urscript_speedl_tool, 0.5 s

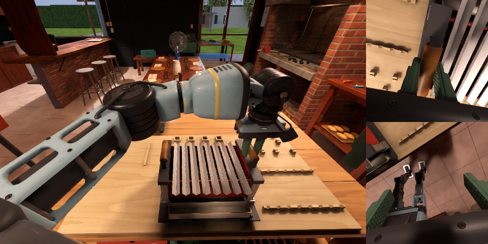R 338 191 154, 0 100 0, 96 0 -29, 110. L 205 337 331, 2 100 0, -100 2 -2, 21. Base. Head 17 34. Camera 525, 0 56 83, 100 0 0

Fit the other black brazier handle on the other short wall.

speedl(in_tool([0.000, 0.000, 0.000, 0.00, 0.00, 0.00]), a=5) # right
rq_move(0) # right
speedl(in_tool([0.000, 0.000, -0.008, 0.00, 0.00, 0.00]), a=5) # left
rq_move(181) # left
set_base([0.000, 0.000, 0.000])
set_head([0.00, 0.00])
